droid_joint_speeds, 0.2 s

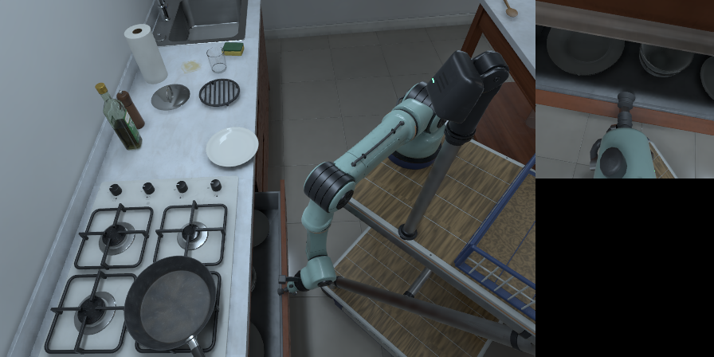R joints -87 82 -2 101 -149 47 -12, 323 527 179, 43 57 -70, 88 -42 21, 40. Camera 0 761 1392, 47 -37 -80, -70 -71 -9

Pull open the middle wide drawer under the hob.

[0.04, -0.19, 0.16, 0.34, -0.17, -0.45, -0.15, 0.00]
